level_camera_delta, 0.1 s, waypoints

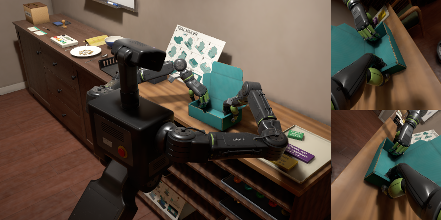R 294 828 1344, 10 99 5, -55 1 84, 12, tips 14 36 122, 20 62 125, 4 65 125, -13 68 121, -28 69 109. L 153 846 1506, 7 99 9, -78 0 62, 5, tips 15 -42 122, 20 -61 124, 4 -64 123, -12 -67 121, -28 -68 109. Base. Camera 878, 0 50 87, 100 1 0

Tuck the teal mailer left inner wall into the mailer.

R498466501500501501512t501491502i500504501m500502501r500500501l500500501 L501503499498500500495t502478490i500507498m500502499r500502500l500504499 B500500500
